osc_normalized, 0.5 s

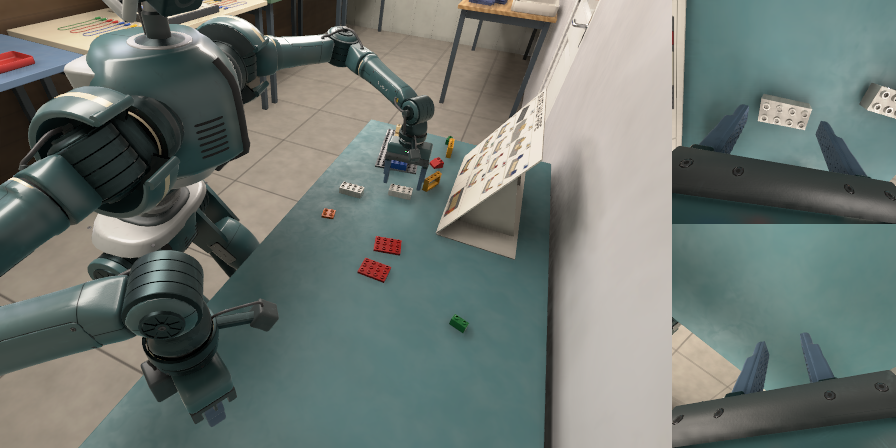R 270 -421 151, 0 0 -100, 77 -64 0, 39. L 477 288 45, 0 0 -100, -99 10 0, 82. Base. Camera 445 -595 632, -12 74 -66, 98 21 5

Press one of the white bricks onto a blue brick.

[0.000, 0.000, 0.000, 0.000, 0.000, 0.000, 0.29, -0.001, -0.003, -0.140, 0.013, -0.006, 0.001, -0.27, 0.000, 0.000, 0.000]
